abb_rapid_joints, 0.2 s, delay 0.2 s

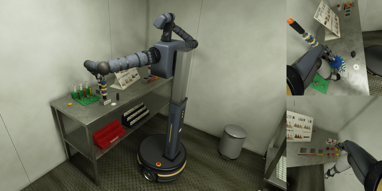R joints 113 98 -67 133 -95 108 -123, 331 -430 1281, 0 0 -100, 87 -50 0, 96, tips 15 -12 123, 21 106 124, 4 106 125, -13 107 122, -28 104 102. L joints 73 66 -83 85 118 -67 -43, 499 319 1014, -29 -8 -95, -51 86 8, 28, tips 16 -17 106, 16 -77 108, 6 -44 74, -10 -41 65, -21 -39 60. Torso joints 798. Base. Camera -647 1216 1613, 54 -71 -46, -79 -61 2
T_ROB_R: MoveAbsJ [112.5,98.0,-67.1,133.0,-95.2,108.1,-122.7], vmax, fine, tool0;
T_ROB_R: g_MoveTo 96.0;
T_ROB_R: Set_thumb [14.9,-12.1,123.1];
T_ROB_R: Set_index [21.1,105.6,124.2];
T_ROB_R: Set_middle [4.0,106.3,125.3];
T_ROB_R: Set_ring [-12.5,106.7,121.6];
T_ROB_R: Set_little [-28.1,104.4,102.2];
T_ROB_L: MoveAbsJ [72.9,65.5,-83.0,85.3,118.3,-66.6,-43.4], vmax, fine, tool0;
T_ROB_L: g_MoveTo 28.1;
T_ROB_L: Set_thumb [15.9,-17.2,106.4];
T_ROB_L: Set_index [16.3,-76.8,107.7];
T_ROB_L: Set_middle [6.3,-43.9,74.4];
T_ROB_L: Set_ring [-10.0,-40.6,65.4];
T_ROB_L: Set_little [-21.5,-39.0,59.6];
Set_torso [798.2];
Set_base [0.0,0.0,0.0];

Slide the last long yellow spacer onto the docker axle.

T_ROB_R: MoveAbsJ [112.3,98.1,-67.3,133.2,-95.4,107.7,-122.6], vmax, fine, tool0;
T_ROB_R: Set_thumb [14.9,-12.0,123.1];
T_ROB_L: MoveAbsJ [75.9,62.7,-82.6,78.3,119.6,-71.4,-45.5], vmax, fine, tool0;
T_ROB_L: g_MoveTo 30.8;
T_ROB_L: Set_thumb [15.9,-15.2,107.5];
T_ROB_L: Set_index [16.3,-78.8,107.7];
T_ROB_L: Set_middle [6.3,-43.9,74.5];
T_ROB_L: Set_ring [-10.1,-40.5,64.8];
T_ROB_L: Set_little [-20.9,-39.1,59.5];
Set_torso [799.9];
